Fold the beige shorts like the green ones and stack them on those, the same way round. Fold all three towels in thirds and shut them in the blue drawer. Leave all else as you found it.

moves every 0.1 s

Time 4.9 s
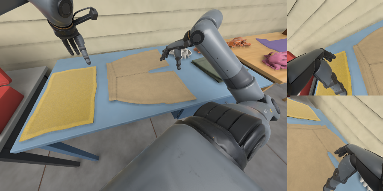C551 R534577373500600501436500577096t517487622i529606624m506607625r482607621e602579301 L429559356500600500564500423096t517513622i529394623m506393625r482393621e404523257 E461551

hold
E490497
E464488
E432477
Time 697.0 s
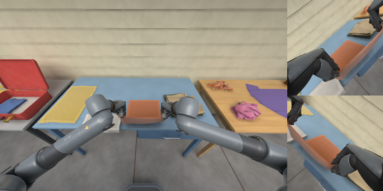C543 R527621336494600496480503598000t515536624i524550625m506552626r487547621e614588269 L466622337506600496478497402000t515463624i524451624m506450625r487452621e393606260 E500543

R500501489492500498500 L501501490492500502500
R500501494 L500500494
hold
hold
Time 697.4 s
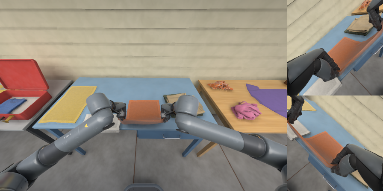C543 R527621332495599489480510597000t515536624i524550625m506552626r487547621e613587270 L466622333504599489479490403000t515463624i524451624m506450625r487452621e394605262 E500543

hold
hold
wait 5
R500499498499500500500 L500500499499500500500
R500499495 L500500497e498497501
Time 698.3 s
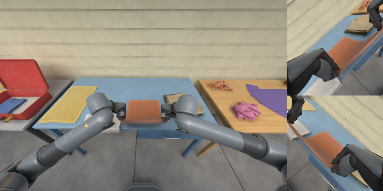C543 R527621332495599488480511597000t515536624i524550625m506552626r487547621e613587270 L466622333504599488479489403000t515463624i524451624m506450625r487452621e394605262 E500543

R500500492498500500500 L500499494498500500500
R500500490e499505495 L500499492498500501500
R499499492498499500500e492519493 L500500494498500501500
R500499494e487527491 L500500496
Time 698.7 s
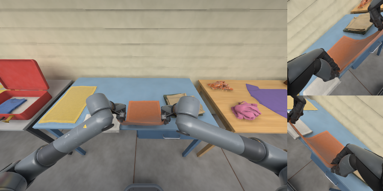C543 R527621329495599486479513597000t515536624i524550625m506552626r487547621e612591268 L467622331503599485479486403000t515463624i524451624m506450625r487452621e393605262 E500543

R500500497499500499500e490520494 L500500498499500500500
R500500499
hold
hold
hold
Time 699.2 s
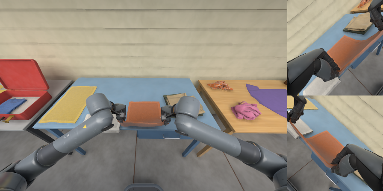C543 R527621328496599485479514597000t515536624i524550625m506552626r487547621e610596266 L467622330503599485479486403000t515463624i524451624m506450625r487452621e393605262 E500543

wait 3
R500501500
R501504502499500500500 L500504502499500500500
R501509505497500500500 L500509504498500500500
R500514509496500499500 L501515508496500501500
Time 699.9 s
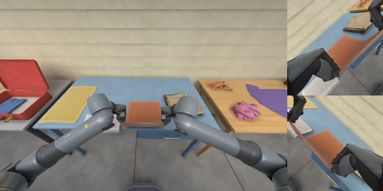C543 R527623329496599483480516597000t515536624i524550625m506552626r487547621e609596267 L467624331504599483479484404000t515463624i524451624m506450625r487452621e394605262 E500543

R500518512495500499500 L501520511495500501500
R501520514495500499500 L501521512494500501500
R501520514494500499500 L501521512494500501500
R501518514494500499500 L501519513495500501500
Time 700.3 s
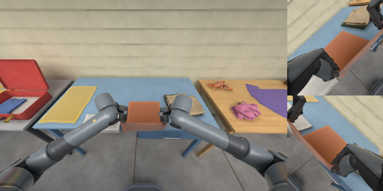C543 R528632334498597475480524595000t515536624i524550625m506552626r487547621e606598270 L467633336502597475479476405000t515463624i524451624m506450625r487452621e396606266 E500543

R501518515495500499500 L501518514495500501500
R500517517496500499500 L501517516495500502500
R500516518495500499500 L501517517495500502500
R500516518495500499500 L500517517495500501500
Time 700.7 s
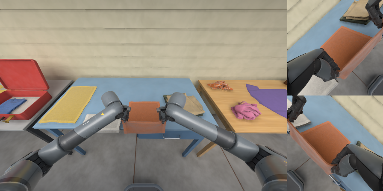C543 R528639341500595467480532593000t514536624i524550625m506552626r487547621e602599276 L467641342499594467480467408000t515463624i524451624m506450625r487452621e401606272 E500543

R501516518495500499500 L500516517496500501500
R501516518496500499500 L500515517496500501500
R500516517496500499500 L501515518496499501500
R501517517496500499500 L501516518496500501500
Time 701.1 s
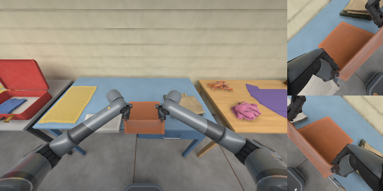C543 R528646349501592460481539590000t514536624i524550625m506552626r487547621e596600281 L467648349498592460481461410000t515463624i524451624m506450625r487452621e406606278 E500543

R501517517496500499500 L501517517496500501500
R500518516496501499500 L500518516496500501500
R500518516496500499500 L501518515496500501500
R500518515496500499500 L501517516497500501500
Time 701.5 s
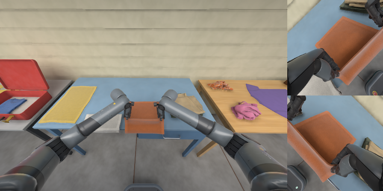C543 R528654356503589454482546587000t514536624i524550625m506552626r487547621e590600287 L468655356497589454481454413000t515463624i524451624m506450625r487452621e412605284 E500543

R501517515497500499500 L501517516497500501500
R501517515498500500500 L501518516497500501500
R501516515498500500500 L500516516
R500513513 L500512513500500500500
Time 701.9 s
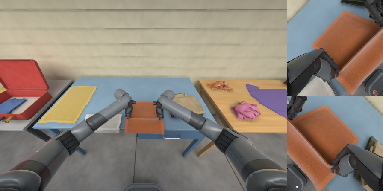C543 R528662363503586450482550585000t514536624i524550625m506552626r487547621e583600292 L468663363496586450482450415000t515463624i524451624m506450625r487452621e418604289 E500543

R500509509 L500509509500500500500
R500504504 L500505505
R500501501
L500499499
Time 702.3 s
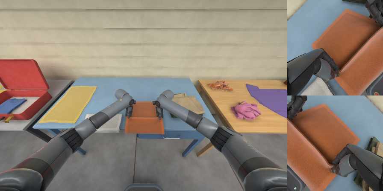C543 R528664365503586450482550585000t514536624i524550625m506552626r487547621e581600293 L468666366496586449481450416000t515463624i524451624m506450625r487452621e421603291 E500543

hold
hold
R500500501 L500500501m500509495
Rt505521491i499491496m500496497r499506501 L500500502t504479492i499508496m500502497r499494501
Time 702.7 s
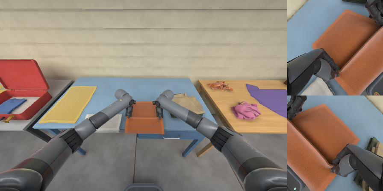C543 R528664366503587450482550585000t514536624i524550625m506552626r487547621e581600293 L468665366496586450482450415000t515463624i524451624m506450626r487452621e421603291 E500543

R500499502t503501498i501508500m500509499r499517502 Lt503500498i501491500m500486501r499483502
R500499502t502487499i502519500m500518499r498520501 L500499501t502514499i502480500m500482500r498481500
R500499502t502484500i502520500r498520500 L500499502t502518500i502481500m500481499r498483499
R500499502t501484501i502516500m500513500r499510499 L500499502t501517501i502483500
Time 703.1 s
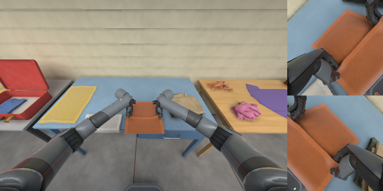C543 R528664366503586450482550585021t517528623i525565625m506566625r486567622e580600294 L468665367496586450482450415022t517472623i525435625m506433625r486434622e421603292 E500543

R500499502t500493500r500505499 L500499502t500507500i501493500r499494499
R500499502t500498500i500502500 Lt500501500m500499500
hold
Rt500501500
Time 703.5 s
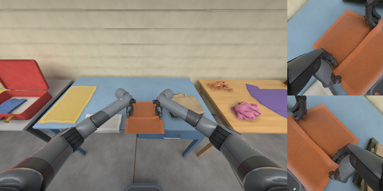C543 R528664367503587450482550585034t517521623i526572625m506572625r485572621e579599294 L468665367496586450482450415034t517479623i526428625m506428624r485428621e422603292 E500543

Rt500501500
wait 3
R501500505501500500500 L500500506502500499500
R502500512504500500500 L500500513504500499500
R502500520506500501500 L500499520506500499500
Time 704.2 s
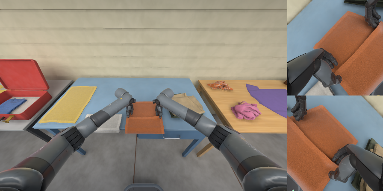C543 R529664370503588452482548586034t517522623i526572625m506572625r485572621e579599295 L468665370497588452481452414034t517479623i526428625m506428624r485428621e422602293 E500543

R502500524508500502500 L499499525507500499500
R502498526509500502500 L500498527509500498500
R502496526511500501500 L500496526511499498500
R502494526512501500500 L500493526512499499500
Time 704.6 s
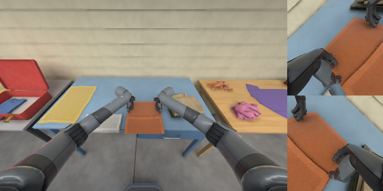C543 R529663381501593464481536591034t517522623i526572625m506572625r485572621e576598297 L467665381499593463481464409034t517479623i526428625m506428624r485428621e425600295 E500543

R501493525512501500500 L500492526512500499500
R501493525511501501500 L501493525512500499500
R501495526512500501500 L501495526512499499500
R502498526512500500500 L500497526512499499500
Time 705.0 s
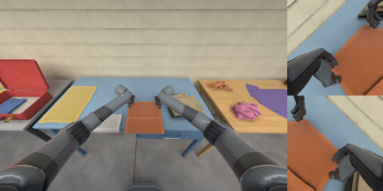C543 R530660393500598481481519596034t517522623i526572625m506572625r485572621e574597298 L468662394500598480481481404034t517479623i526428625m506428624r485428621e428599298 E500543

R502500526512501500500 L499500526512499500500
R501502526513501500500 L500502526513499500500
R500503525513501500500 L501502525513499499500
R500504520510501500500 L500503520510499499500
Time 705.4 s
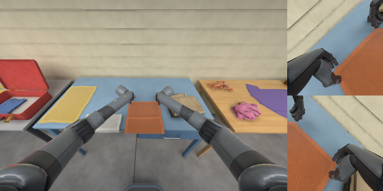C543 R530661405499600499482501598034t517522623i526572625m506572625r485572621e569597300 L467662406501600498482499402034t517479623i526428625m506428624r485428621e433598299 E500543

R501503514507501500500 L500503515507500500500
R500502508504500500500 L500502508504500500500
hold
hold
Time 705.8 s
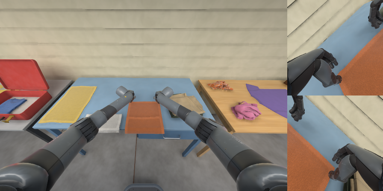C543 R530662410499600505483495598034t517522623i526572625m506572625r485572621e566597301 L467663410501600505482505402034t517479623i526428625m506428624r485428621e436597300 E500543

hold
R500502501 L499502500
R499505503 L500506500
R497507506 L500509499
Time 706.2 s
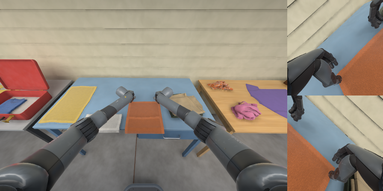C543 R530663410499600505483495598034t517522623i526572625m506572625r485572621e564597301 L467664410501600505482505402034t517479623i526428625m506428624r485428621e437597301 E500543

R496509507 L499511498
R496508506 L499510499
R497505504 L500507499
R499502502 L500503500
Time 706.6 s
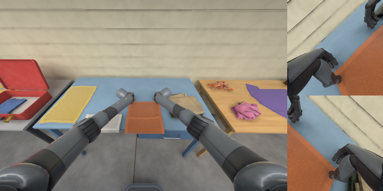C543 R528666413499600505483495598034t517522623i526572625m506572625r485572621e557594304 L467668409501600505482505402034t517479623i526428625m506428624r485428621e439597300 E500543

hold
R501500500
hold
hold
hold
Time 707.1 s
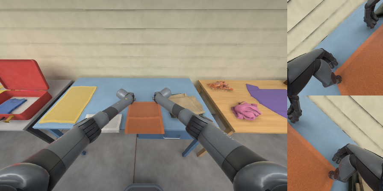C543 R528666413499600505483495598034t517522623i526572625m506572625r485572621e556594304 L467669410501600505482505402034t517479623i526428625m506428624r485428621e439597300 E500543

R500501500 L500501500
R500504500 L500504500
R500506500 L500506500
R500507500 L500507500
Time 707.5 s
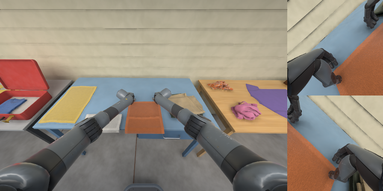C543 R528668413499600505483495598034t517522623i526572625m506572625r485572621e554594304 L467670410501600505482505402034t517479623i526428625m506428624r485428621e440597301 E500543

R500506500 L500506500
R500505500 L500505500
R500505499 L500505500
R500505500 L500505500
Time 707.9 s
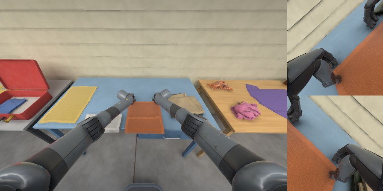C543 R528669414499600505483495598033t516522623i526572625m506572625r485572621e551593305 L467672410501600505482505402034t516478623i526428625m506428624r485428621e443596302 E500543

hold
hold
Lt501500501
Rt501499501 L499505501
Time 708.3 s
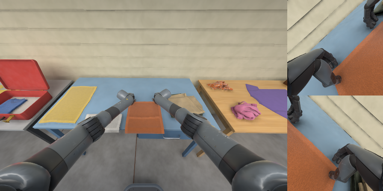C543 R528669414499600505483495598034t516522623i526572625m506572625r485572621e551593305 L467672410501600505482505402034t516478623i526428625m506428624r485428621e443596302 E500543

Lt502500501
L499506500
Rt501499500
R500506501
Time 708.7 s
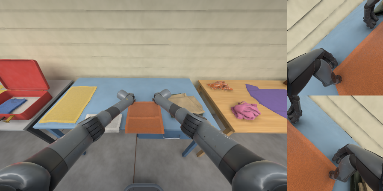C543 R528669414499600505483495598034t516522624i526572625m506572625r485572621e551593306 L467671410501600505482505402034t516478624i526428625m506428624r485428621e443596302 E500543

Rt502499500
hold
Lt502501500
R500506499t501505500i499495500m500495500r500495500 Lt501494500i500505500m500505500r500504500
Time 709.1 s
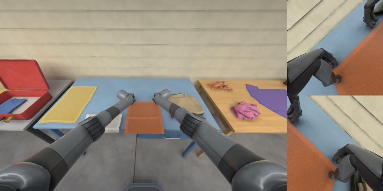C543 R528669414500600505483495598034t517521623i526572625m506572625r485572621e550592306 L467671410501600505482505402034t517478624i526428625m506428624r485428621e443596302 E500543

Rt500505500 L499506499t500494500
R501505498i499494500m500495500r500495500 L499505498i500505500m500505500r500504500
R501505498t501505500i499494500m500495500r500495500 L499505499t501494500i500505500m500505500r500504500
Ri499494500m500495500r500495500 L499506499t501494499i500505500m500505500r500504500
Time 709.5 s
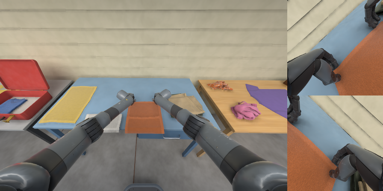C543 R528669413500600505483495598022t516526624i525564625m506566625r486565621e553594305 L467671410501600505482505402022t516473624i525434625m506435625r486433621e441597302 E500543

R501506499t501504500i499494500m500495500r500495500 L499506498t501494499i500505500m500505500r500504500
R501506498t501505500i499494500m500495500r500495500 L499505498t500494500i500505500m500505500r500504500
R501505498i499494500m500495500r500495500 L499505499i500505500m500505500r500504500
R501506498t501505500i499493499m500495500r500494500 L499505499t500495500i499505500m500506500r500504500
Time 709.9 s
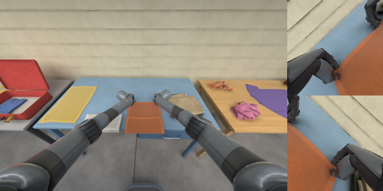C543 R528669412500600505483495598013t516529624i524557625m506559625r486559621e556596304 L467671409501600505482505402013t516469624i525440625m506440625r486438621e440598301 E500543

R501506498t500505500i499493499m500495500r501494500 L498506498t501493500i499506500m500506500r500504500
R501506498t501505500i499493500m500495500r501494500 L498506498t501493500i499506500m500506500r500504500
R501506498t501506500m500495500r501494500 Lt501493499i499507499m500506499r500504500
R502506498t501506500i499494499m500494500r501494500 L498506498t501495499i499508499m500507499r500504500
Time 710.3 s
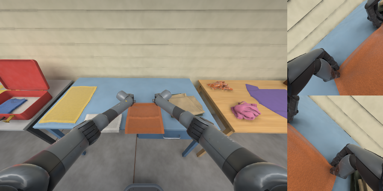C543 R528669411499600505483495598003t517533624i524552625m506554625r487552621e558597303 L467671408501600505482505402004t516465625i524446625m506444626r487443621e438599300 E500543

R502506497t500507500m500494500r500495499 Lt501497499i499507499m500508499r500504500
Ri500498499m500494499 L498506498t501495499i500503499m500504498r501506500
Rt501514496i499491497m500496498 Lt502484495i499508497m500507496r501508500
Rt503525490i499485493m500492495 Lt503474490i499512494m500509494
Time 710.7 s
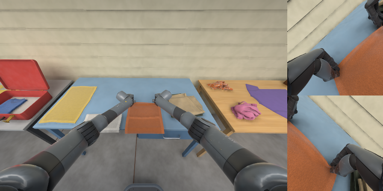C543 R529669411499600506483494598000t517535625i524550625m506551626r487548621e559597302 L467672407501600505482505402000t516461624i524451624m506445626r487450621e437600299 E500543

Rt504534485i498481491m500489494 Lt504469486i499515493m500512494
hold
hold
hold
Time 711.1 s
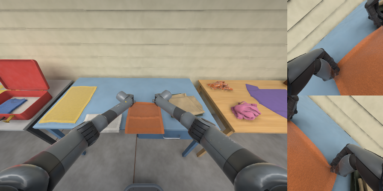C543 R528669411499600506483494598000t516537624i524550625m506550625r487548621e559597302 L467672407501600505482506402000t515458622i524452624m506446625r487453621e437600299 E500543

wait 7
L498502500
L498499500t504484493i500506497m500505497r500495501
L498497501t503504500i501491501m500493499r499487501
L500495503t502520502i502478501m500483500r498475502
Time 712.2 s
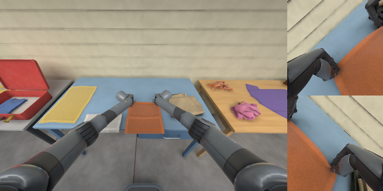C543 R529669411499600505483494598000t516537624i524550625m506550625r487548621e559597302 L466671407501600505482505402000t515458622i524449624m506444625r487448621e436600298 E500543

L501497505499500500500t502521502i502481501m500485500r498483500
L501500506498500500500t501518501i502482500m500486499r499492499
L501501506498500501500t500507500i501487499m500492498r500496499
L501501506498500501500i501490499m500496499
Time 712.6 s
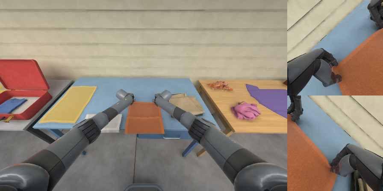C543 R529669411499600505483494598000t516537624i524550625m506550625r487548621e559597302 L466670409500600503482503402035t517478624i526427624m506426624r485431621e439598301 E500543

L502502506498500500500i500497500m500501500
L501502506498500500500i500503501m500503501
Li499505501
L500500502m500502500
